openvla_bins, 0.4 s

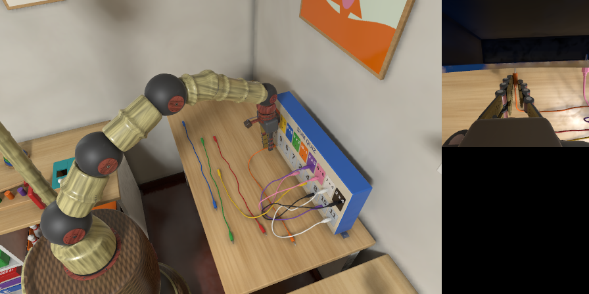R 206 -7 1269, 17 65 74, 33 67 -66, 11. Camera 989, -6 -69 -72

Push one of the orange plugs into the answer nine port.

129 128 128 128 128 128 0
